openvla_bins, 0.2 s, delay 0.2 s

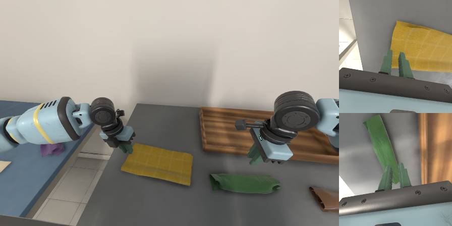R 276 151 423, -1 75 66, 11 -65 75, 16. L -174 154 531, 17 77 61, 96 1 -29, 16. Base. Head 7 41. Camera 514, 0 -75 -66

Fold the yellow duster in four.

128 128 128 128 128 128 37 154 125 117 130 122 135 93 128 128 128 128 128
